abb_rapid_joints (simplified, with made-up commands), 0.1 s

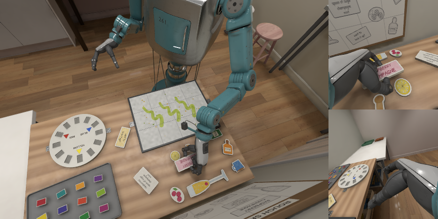R joints -7 15 -15 144 -16 -70 98, 441 -191 118, 65 51 -56, 58 -81 -7, 96, tips 15 -12 123, 21 106 124, 4 106 125. L joints 28 36 -17 94 11 -65 84, 603 375 27, 41 -29 -86, -58 -82 0, 26, tips 16 -19 107, 17 -74 108, 6 -45 64. Torso joints 284. Base. Camera 734 329 676, -40 -23 -89, -53 84 2
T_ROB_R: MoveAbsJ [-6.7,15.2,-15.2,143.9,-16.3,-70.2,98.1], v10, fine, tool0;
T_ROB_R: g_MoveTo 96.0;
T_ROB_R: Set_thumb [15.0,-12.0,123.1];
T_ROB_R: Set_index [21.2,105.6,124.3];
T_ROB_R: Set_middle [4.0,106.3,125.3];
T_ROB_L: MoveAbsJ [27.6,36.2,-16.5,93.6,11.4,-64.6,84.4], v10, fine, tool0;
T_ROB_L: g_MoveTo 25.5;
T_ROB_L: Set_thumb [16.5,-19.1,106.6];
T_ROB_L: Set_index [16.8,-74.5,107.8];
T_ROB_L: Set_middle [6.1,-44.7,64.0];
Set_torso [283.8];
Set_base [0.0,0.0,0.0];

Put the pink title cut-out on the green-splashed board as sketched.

T_ROB_R: MoveAbsJ [-6.8,15.2,-15.3,143.8,-16.3,-70.1,98.2], v10, fine, tool0;
T_ROB_L: MoveAbsJ [21.8,38.3,-15.7,105.6,10.8,-70.9,87.6], v500, fine, tool0;
T_ROB_L: g_MoveTo 10.6;
T_ROB_L: Set_thumb [16.5,-23.1,105.6];
T_ROB_L: Set_index [16.8,-68.5,105.8];
T_ROB_L: Set_middle [6.1,-45.0,64.0];
Set_base [0.1,-0.1,0.0];
